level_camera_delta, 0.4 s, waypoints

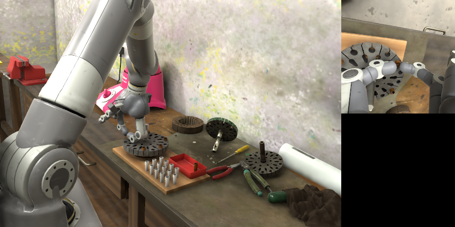R -120 547 1224, -17 97 18, -66 -25 71, 5, tips 0 -15 158, 30 111 168, 0 13 161, -30 113 167. Camera 611, 2 35 94, 100 -5 0

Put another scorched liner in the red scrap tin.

R501498499510500509495t500512492i500497502m500478486r500487508
